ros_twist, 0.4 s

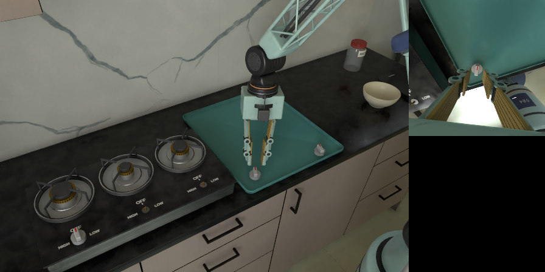R 534 156 936, -13 8 -99, -49 -87 0, 35. Camera -103 714 1737, 66 -37 -65, -50 -87 -1

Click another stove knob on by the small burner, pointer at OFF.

twist: {linear: {x: -0.017, y: 0.008, z: -0.048}, angular: {x: -0.17, y: -0.28, z: 0.00}}
gripper: {position: 0.035}
